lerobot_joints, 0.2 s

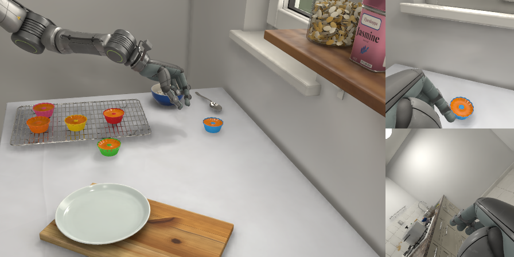R joints -13 55 125 -22 -42 162, 576 -536 330, 93 35 -7, 35 -94 1, 114, tips 18 -13 147, 25 124 148, 5 125 149, -15 125 145, -33 123 122. L joints 9 43 87 10 -57 98, 670 644 98, 60 -16 -78, -26 -97 1, 4, tips 18 -40 147, 19 -72 149, 7 -52 88, -12 -48 78, -25 -47 71. Torso joints 785. Camera 1208 -381 629, -39 79 -47, 88 46 5
{"right_j1.pos": -12.7, "right_j2.pos": 55.1, "right_j3.pos": 124.5, "right_j4.pos": -22.4, "right_j5.pos": -42.3, "right_j6.pos": 161.9, "right_grip.pos": 100, "right_thumb_x.pos": 17.8, "right_thumb_y.pos": -12.6, "right_thumb_z.pos": 147.0, "right_index_x.pos": 25.1, "right_index_y.pos": 124.1, "right_index_z.pos": 148.4, "right_middle_x.pos": 4.7, "right_middle_y.pos": 124.6, "right_middle_z.pos": 149.1, "right_ring_x.pos": -14.9, "right_ring_y.pos": 125.1, "right_ring_z.pos": 144.7, "right_little_x.pos": -33.4, "right_little_y.pos": 122.9, "right_little_z.pos": 122.4, "left_j1.pos": 9.2, "left_j2.pos": 43.3, "left_j3.pos": 87.4, "left_j4.pos": 9.8, "left_j5.pos": -56.6, "left_j6.pos": 98.1, "left_grip.pos": 3, "left_thumb_x.pos": 18.1, "left_thumb_y.pos": -40.1, "left_thumb_z.pos": 147.4, "left_index_x.pos": 18.6, "left_index_y.pos": -71.6, "left_index_z.pos": 148.7, "left_middle_x.pos": 7.4, "left_middle_y.pos": -52.1, "left_middle_z.pos": 87.7, "left_ring_x.pos": -11.7, "left_ring_y.pos": -48.1, "left_ring_z.pos": 78.0, "left_little_x.pos": -25.4, "left_little_y.pos": -46.6, "left_little_z.pos": 70.6, "t1.pos": 784.6}

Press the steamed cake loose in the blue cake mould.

{"right_j1.pos": -12.8, "right_j2.pos": 55.1, "right_j3.pos": 124.5, "right_j4.pos": -22.5, "right_j5.pos": -42.2, "right_j6.pos": 162.0, "right_grip.pos": 100, "right_thumb_x.pos": 17.7, "right_thumb_y.pos": -12.6, "right_thumb_z.pos": 147.0, "right_index_x.pos": 25.1, "right_index_y.pos": 124.1, "right_index_z.pos": 148.4, "right_middle_x.pos": 4.7, "right_middle_y.pos": 124.6, "right_middle_z.pos": 149.1, "right_ring_x.pos": -14.9, "right_ring_y.pos": 125.1, "right_ring_z.pos": 144.7, "right_little_x.pos": -33.4, "right_little_y.pos": 122.9, "right_little_z.pos": 122.4, "left_j1.pos": 20.6, "left_j2.pos": 43.1, "left_j3.pos": 71.8, "left_j4.pos": 10.0, "left_j5.pos": -62.8, "left_j6.pos": 88.7, "left_grip.pos": 3, "left_thumb_x.pos": 18.1, "left_thumb_y.pos": -41.7, "left_thumb_z.pos": 147.2, "left_index_x.pos": 18.5, "left_index_y.pos": -70.1, "left_index_z.pos": 148.4, "left_middle_x.pos": 7.8, "left_middle_y.pos": -52.0, "left_middle_z.pos": 88.2, "left_ring_x.pos": -11.7, "left_ring_y.pos": -47.5, "left_ring_z.pos": 77.4, "left_little_x.pos": -24.8, "left_little_y.pos": -46.5, "left_little_z.pos": 69.7, "t1.pos": 784.6}
